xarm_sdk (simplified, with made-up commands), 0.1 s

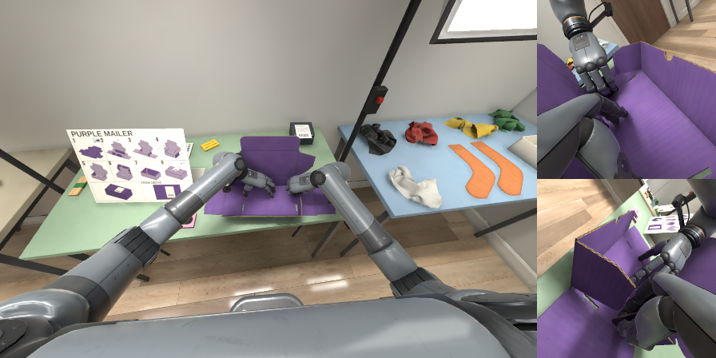R 533 -152 27, 30 -4 -95, 12 99 0, 0, tips 17 41 122, 24 54 124, 6 55 123, -13 55 120. L 547 7 17, 2 -2 -100, 2 100 -2, 96, tips 17 9 122, 29 -106 123, 6 -108 125, -18 -107 121. Base. Head -4 52. Camera 118 -3 663, 62 -5 -78, -7 -100 0
right.set_servo_cartesian([533.2, -152.1, 26.5, 179.9, 17.8, 172.8])
right.set_gripper_position(0)
right.move_thumb(17.2, 41.3, 121.9)
right.move_index(24.2, 54.4, 123.7)
right.move_middle(5.6, 54.9, 122.9)
right.move_ring(-13.3, 55.2, 120.2)
left.set_servo_cartesian([546.7, 7.2, 16.7, -178.6, 1.3, 178.8])
left.set_gripper_position(850)
left.move_thumb(17.0, 9.4, 121.5)
left.move_index(29.1, -106.0, 123.5)
left.move_middle(5.6, -107.5, 124.6)
left.move_ring(-18.0, -107.0, 121.0)
base.move(0.0, 0.0, 0.0)
head.move(-4.1, 52.0)

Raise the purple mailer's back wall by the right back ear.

right.set_servo_cartesian([535.8, -155.4, 12.2, 180.2, 16.7, 172.8])
right.move_thumb(23.0, 70.2, 105.4)
right.move_index(22.2, 35.6, 114.7)
right.move_middle(5.6, 46.6, 119.3)
right.move_ring(-13.3, 52.3, 119.3)
left.set_servo_cartesian([544.7, 9.5, -4.6, -182.0, -0.3, 178.9])
left.move_thumb(18.2, 8.0, 121.8)
left.move_middle(5.6, -104.0, 127.1)
